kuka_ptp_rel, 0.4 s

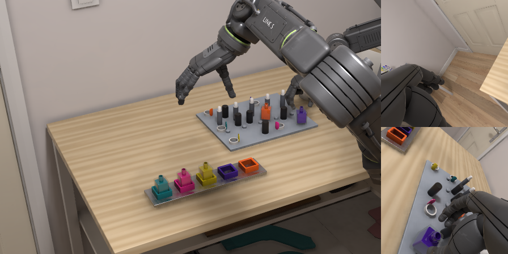R joints 78 105 -99 120 92 -34 -16, 371 -414 74, 0 1 -100, 91 42 0, 38, tips 13 14 104, 20 65 106, 6 65 105, -8 34 55, -18 33 50. L joints 166 45 -131 117 104 -81 78, 433 215 412, 0 0 -100, -93 -38 0, 81, tips 13 10 103, 18 -89 104, 3 -90 105, -11 -90 102, -24 -88 86. Torso joints 686. Base. Camera 35 1256 993, 33 -80 -51, -93 -36 -4

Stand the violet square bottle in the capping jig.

R: PTP_REL {A1 -1.26, A2 -1.02, A3 -1.50, A4 -1.03, A5 -0.64, A6 2.62, A7 -0.29}
R: GRIP(34.6)
R: SET_thumb({thumb_x -0.1, thumb_y 3.2, thumb_z 0.0})
R: SET_index({index_x 0.0, index_y -3.9, index_z 0.0})
R: SET_middle({middle_x 0.0, middle_y -2.6, middle_z 0.1})
